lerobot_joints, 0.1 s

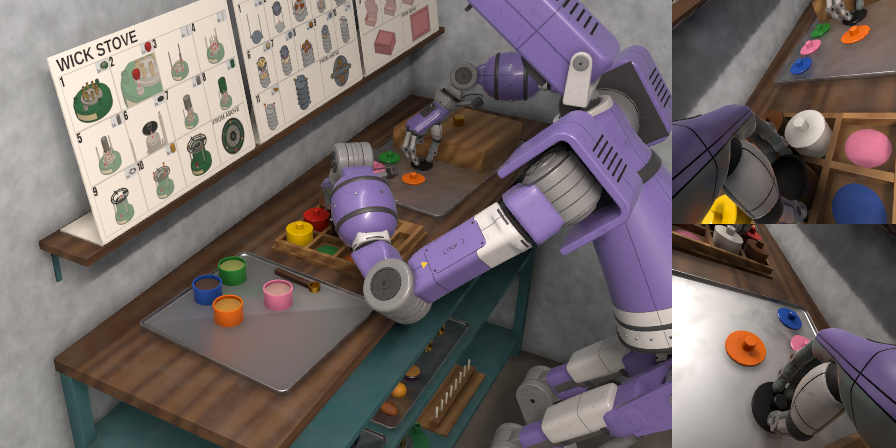R joints 86 73 -61 89 103 -54 -40, 531 -357 27, 0 0 -100, 70 71 0, 20, tips 15 29 124, 24 64 125, 7 64 125, -10 40 66. L joints 76 26 -41 105 50 -81 3, 541 38 45, 0 0 -100, -68 73 0, 48, tips 15 -15 124, 24 -77 126, 6 -78 125, -10 -43 56. Torso joints 350. Base. Camera -150 1377 924, 40 -76 -51, -88 -47 1
{"right_j1.pos": 85.8, "right_j2.pos": 72.6, "right_j3.pos": -60.5, "right_j4.pos": 88.6, "right_j5.pos": 102.9, "right_j6.pos": -54.0, "right_j7.pos": -40.0, "right_grip.pos": 21, "right_thumb_x.pos": 14.7, "right_thumb_y.pos": 29.1, "right_thumb_z.pos": 124.1, "right_index_x.pos": 23.7, "right_index_y.pos": 64.4, "right_index_z.pos": 125.2, "right_middle_x.pos": 6.7, "right_middle_y.pos": 64.5, "right_middle_z.pos": 125.3, "right_ring_x.pos": -9.8, "right_ring_y.pos": 39.9, "right_ring_z.pos": 66.0, "left_j1.pos": 75.6, "left_j2.pos": 26.0, "left_j3.pos": -40.6, "left_j4.pos": 104.7, "left_j5.pos": 49.6, "left_j6.pos": -81.2, "left_j7.pos": 3.0, "left_grip.pos": 50, "left_thumb_x.pos": 15.2, "left_thumb_y.pos": -14.5, "left_thumb_z.pos": 124.3, "left_index_x.pos": 23.5, "left_index_y.pos": -77.3, "left_index_z.pos": 125.6, "left_middle_x.pos": 5.9, "left_middle_y.pos": -78.0, "left_middle_z.pos": 125.4, "left_ring_x.pos": -9.8, "left_ring_y.pos": -42.8, "left_ring_z.pos": 55.9, "t1.pos": 349.7, "forward.pos": 0.0, "left.pos": 0.0, "turn_left.pos": 0.0}

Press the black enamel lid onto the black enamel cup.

{"right_j1.pos": 85.7, "right_j2.pos": 72.5, "right_j3.pos": -60.5, "right_j4.pos": 88.5, "right_j5.pos": 102.9, "right_j6.pos": -53.9, "right_j7.pos": -40.0, "right_grip.pos": 22, "right_thumb_x.pos": 14.8, "right_thumb_y.pos": 28.9, "right_thumb_z.pos": 124.2, "right_index_x.pos": 23.6, "right_index_y.pos": 64.4, "right_index_z.pos": 125.1, "right_middle_x.pos": 6.7, "right_middle_y.pos": 64.5, "right_middle_z.pos": 125.3, "right_ring_x.pos": -9.8, "right_ring_y.pos": 39.9, "right_ring_z.pos": 65.4, "left_j1.pos": 75.1, "left_j2.pos": 26.0, "left_j3.pos": -40.7, "left_j4.pos": 104.6, "left_j5.pos": 49.2, "left_j6.pos": -80.6, "left_j7.pos": 2.8, "left_grip.pos": 35, "left_thumb_x.pos": 16.2, "left_thumb_y.pos": -32.4, "left_thumb_z.pos": 121.4, "left_index_x.pos": 22.6, "left_index_y.pos": -68.0, "left_index_z.pos": 124.5, "left_middle_x.pos": 5.9, "left_middle_y.pos": -68.3, "left_middle_z.pos": 123.3, "left_ring_x.pos": -9.8, "left_ring_y.pos": -42.4, "left_ring_z.pos": 56.1, "t1.pos": 349.7, "forward.pos": 0.0, "left.pos": -0.1, "turn_left.pos": 0.0}
